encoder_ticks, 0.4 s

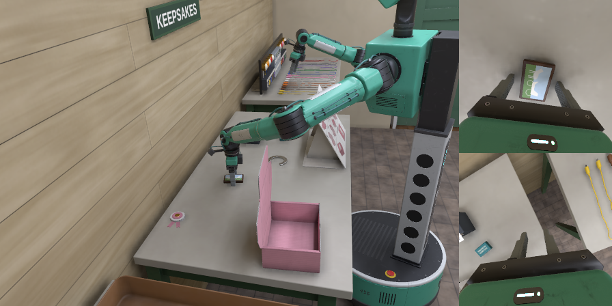R joints 64 39 -46 91 59 -102 31, 697 -289 272, 28 2 -96, 8 -100 1, 34. L joints 64 67 -89 82 82 -66 49, 563 529 12, 1 0 -100, 53 -85 0, 88. Torso joints 670. Base. Camera -300 1610 861, 56 -69 -46, -80 -59 -8
2775,2495,1522,3086,2717,890,2406,34,2777,2805,1039,2983,2982,1298,2611,88,670,0,0,2048

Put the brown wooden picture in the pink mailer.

2776,2494,1522,3084,2717,890,2405,34,2777,2805,1039,2984,2982,1296,2612,54,670,0,0,2048
